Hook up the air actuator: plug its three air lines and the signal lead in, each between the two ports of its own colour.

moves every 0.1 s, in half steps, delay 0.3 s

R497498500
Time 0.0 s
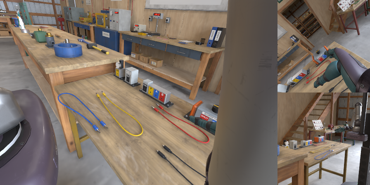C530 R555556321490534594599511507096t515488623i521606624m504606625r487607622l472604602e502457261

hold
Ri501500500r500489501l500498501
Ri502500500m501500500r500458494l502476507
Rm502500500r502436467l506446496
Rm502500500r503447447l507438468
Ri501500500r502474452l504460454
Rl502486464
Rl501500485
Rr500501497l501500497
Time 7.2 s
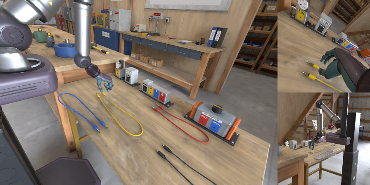C530 R454603434496600506584500554022t515528624i524565625m506565625r490540566l478539559e445464415

hold
hold
hold
hold
R499502499
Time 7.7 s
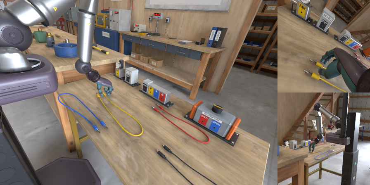C530 R454609434496600506584500554022t515528624i524565625m506565625r490540566l478539559e448472420

R499506499
R499508499
R500510497
R501508499
R500498497
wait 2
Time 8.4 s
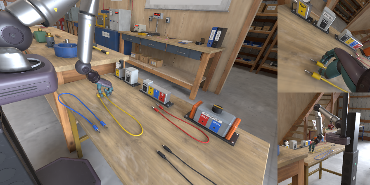C530 R454611435496600506584500554021t515528624i524565625m506565625r490540566l478539559e449474421

Rm501501500
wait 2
R501500499t500503500i500498500m500498500
Rt500506500i500495500m499495500
R500502497i500495500
Rt500505500i500495500m500495500
Rt500505500i500495500m500495500
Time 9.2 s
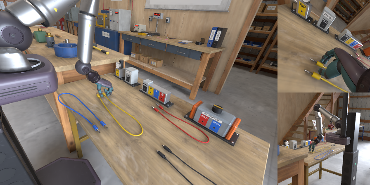C530 R454611434496600506584500554021t515529625i524565625m507565625r490540566l478539559e449473420

R500500497t500500499i500499500
Rt500499499m500495500
Rt500503499i499497499m500499500
Rt501512497i499493498m500498498r500500499l501501499
R499498496t502520494i499490497m500496497r500500497l501501497
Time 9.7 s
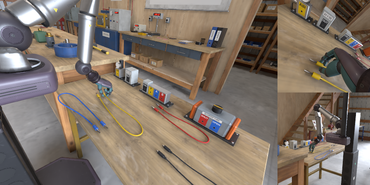C530 R454611434496600506584500554010t515534625i524560626m506558625r490540566l478539559e449473420

R500488497t502523492i498489496m499492496
R503472497i498488496r500500497
R506448494501506499500r500500497l501500498
R511428492501516499500l501500498
R523414486507530493500r500500497l500500498
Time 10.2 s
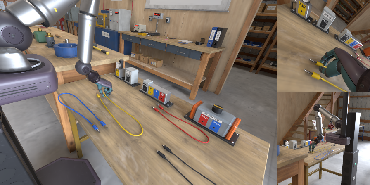C530 R454610434496600506584500554008t515535624i524559626m507558625r490540563l479540557e449473420

R535412482514542489500r500501497l500500498
R545422477521550484500
R551438475525552483500r500501497l500501498
R555454473528554483500
R558466473530554484500
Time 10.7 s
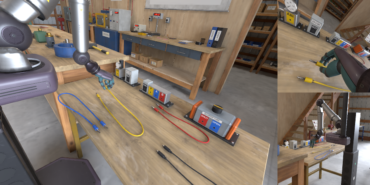C530 R459595433501599510592495540007t514536624i525559626m506558625r490541560l479540554e440458412

R562476475531554486500r500501499l500501499
R564486473533554487500
R566494473535552490500
R568500475537552492500
R572508476538550496500
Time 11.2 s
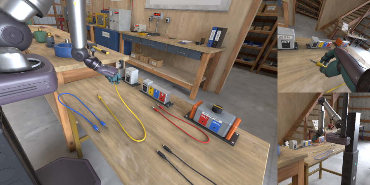C530 R472584428521594528598479496007t514536624i525559626m506558625r490542557l478541552e439455409

R574516477538550499500
R581526479537550503500
R585536483535548507500
R581544490528540508500
R569546496518530510500
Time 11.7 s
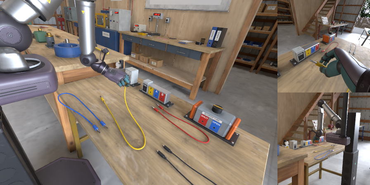C530 R489584424540582541586483452007t514536624i525559626m506558625r490542557l478541552e449461409

R548538500510516507500
R528526500
R513514499
hold
hold
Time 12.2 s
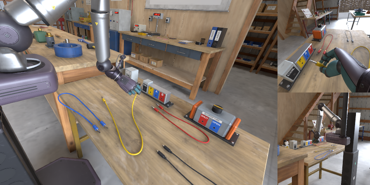C530 R506594422547577544569499427007t514536624i525559626m506558625r490542557l478541552e460470406

R499498499
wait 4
R497498500
hold
hold
hold
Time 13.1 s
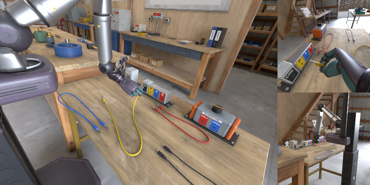C530 R508596422547577544568500427007t514536624i525559626m506558625r490542557l478541552e461471406

R504508501489504511500
R510518507479508524500
R517524517472510534500
R520524523470512538500e501504504
R523518528467512541500e517516494
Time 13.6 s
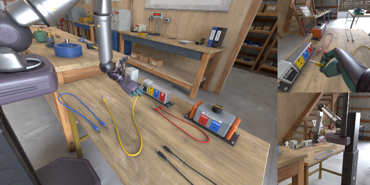C530 R508597422545580540567499426007t514536624i525558626m506558625r490542557l478541552e460471406

R525516528467510541500
R524510527470510538500
R520508523475508534500
R514502517482506527500
R511500511487504518500
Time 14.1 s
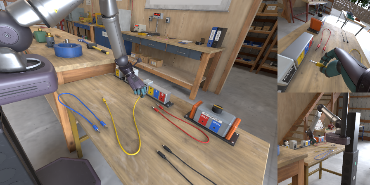C530 R513602428521597516561500421007t514536624i525558626m506558625r490542557l478541552e462473407

hold
hold
hold
hold
R501500499499500501500
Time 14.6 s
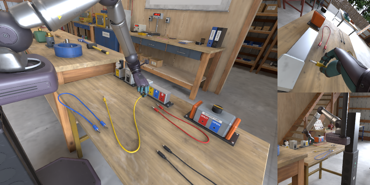C530 R515603431506600503558500418007t514536624i525558626m506558625r490542557l478541552e467480405

R503500503
R506500506497502503500
R507498507499504504500
R508498506
R507498504
R506498506
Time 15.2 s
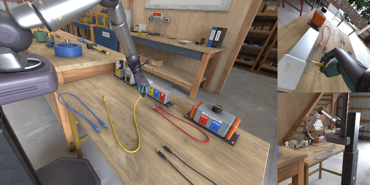C530 R516603432504600502557500418007t514536624i525558626m506558625r490542557l478541552e468482405

R507498507
R507498507
R508498506
R507498507
R507498507
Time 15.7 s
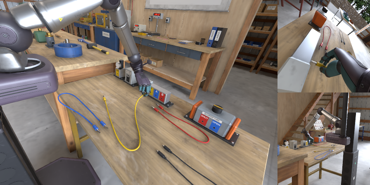C530 R518603433503600502556500417007t514536624i525558626m506558625r490542557l478541552e469483405

R506500506
hold
hold
hold
R503498497501492499500t504524490i497487495m500489495r500501499
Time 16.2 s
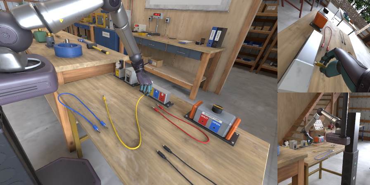C530 R520603435503600502556500417007t514536624i525558626m506558625r490542557l478541552e469484406

R503498497500486497500t505533484i496483493m499485492
R504498496500480497500t505534483i496482492m499484491
R503498497501480499500
hold
hold
hold
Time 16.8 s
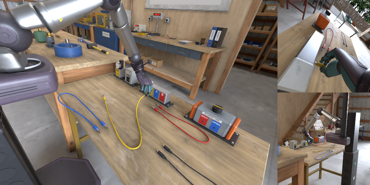C530 R520603434504600502562499421006t513536624i524559626m504558625r490543556l478541551e469483406

R497498503
R496498507
R497498508
R501498510
R506498511
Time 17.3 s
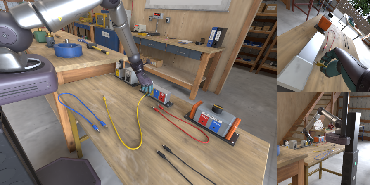C530 R520603434504600503566500425006t514537624i524559626m504558625r490543556l478541551e469482405

R508498514
R508496517501498499500
R508496520
R506496517
R508496520
